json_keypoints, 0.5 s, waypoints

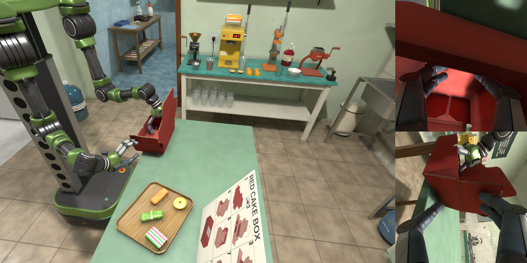R 474 -214 852, 56 83 -1, 2 0 100, 68, tips 0 -43 145, 12 41 146, -12 42 146. L 527 4 802, 0 -34 -94, 99 13 -5, 49, tips 0 33 145, 12 -33 146, -12 -33 146. Base. Camera 832 -905 1534, -7 79 -61, 99 12 4
{"right": {"points": [407.2, -313.2, 853.6, 473.4, -213.6, 808.6, 475.6, -214.0, 896.3], "thumb": [0.0, -43.2, 145.3], "index": [11.5, 41.2, 146.2], "middle": [-11.5, 42.0, 146.3]}, "left": {"points": [527.9, 45.0, 914.5, 561.5, 8.9, 799.8, 493.3, 0.1, 803.3], "thumb": [0.0, 32.9, 144.9], "index": [11.5, -33.1, 145.7], "middle": [-11.5, -32.9, 146.4]}, "base": [0.0, 0.0, 0.000]}

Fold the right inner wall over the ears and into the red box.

{"right": {"points": [443.6, -251.2, 896.4, 502.1, -164.9, 822.3, 503.2, -138.5, 907.1], "thumb": [0.0, -43.3, 145.0], "index": [11.5, 42.4, 146.4], "middle": [-11.5, 41.9, 146.3]}, "left": {"points": [527.1, 44.8, 905.4, 561.3, 9.1, 790.2, 489.8, 0.0, 794.5], "thumb": [0.0, 35.9, 145.9], "index": [11.5, -33.1, 147.7], "middle": [-11.5, -33.4, 146.4]}, "base": [0.1, 0.0, 0.000]}
